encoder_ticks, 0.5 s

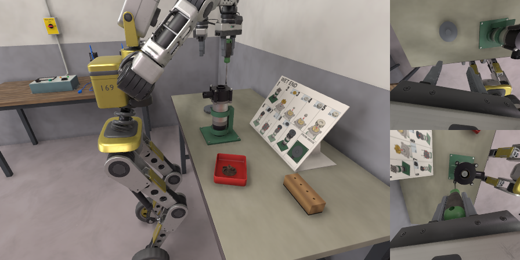R joints 137 -12 -121 56 -31 90 123, 429 81 398, 0 0 -100, -93 -37 0, 32. L joints 120 66 -87 109 113 -113 30, 359 301 367, 0 0 -100, -31 -95 0, 58. Torso joints 369. Base. Camera 118 -868 565, 14 86 -49, 98 -17 -2
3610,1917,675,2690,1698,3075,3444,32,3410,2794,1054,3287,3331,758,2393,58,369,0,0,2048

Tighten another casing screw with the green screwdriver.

3559,1934,779,2662,1595,3132,3033,23,3411,2794,1055,3287,3331,758,2393,58,369,0,0,2048
